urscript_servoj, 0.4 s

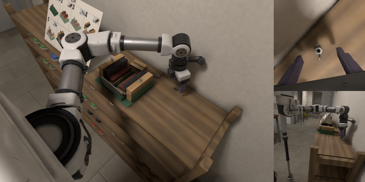R joints -53 95 85 107 89 81 159, 765 -29 48, 19 -12 -97, -55 -84 0, 74. Torso joints 688. Base. Camera 265 -187 595, 48 38 -79, 66 -75 4
servoj([-0.9307, 1.6513, 1.4847, 1.8622, 1.5513, 1.4210, 2.7782])
rq_move(84)
set_torso([0.688])
set_base([0.000, 0.000, 0.0000])

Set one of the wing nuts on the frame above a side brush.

servoj([-0.9239, 1.6192, 1.5287, 1.8518, 1.5924, 1.3877, 2.8064])
rq_move(172)
set_base([0.000, 0.000, -0.0002])
